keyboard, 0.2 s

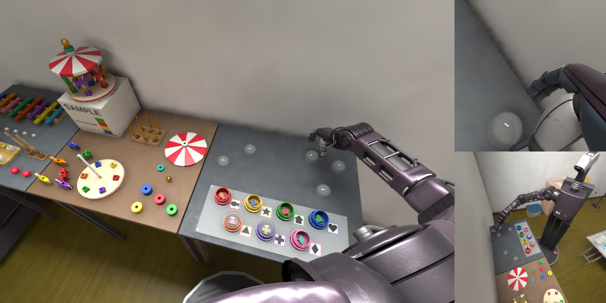R 311 610 450, -1 100 0, -12 0 99, 67, tips 13 -1 104, 20 79 105, 5 79 105, -8 34 55, -18 33 50. Base. Head -20 54. Camera 678, 0 81 58, 100 0 0

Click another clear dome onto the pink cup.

> d2 f3 w3 e1
